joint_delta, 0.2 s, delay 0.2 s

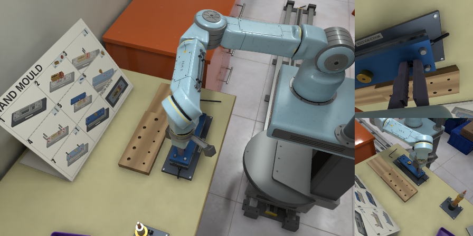R joints -10 81 89 91 133 -108 -39, 425 431 805, 0 0 -100, 10 99 0, 7. Torso joints 427. Camera 289 852 1520, 21 -58 -79, -95 -33 -1

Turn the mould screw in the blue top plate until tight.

R494421399500521633907493 T501
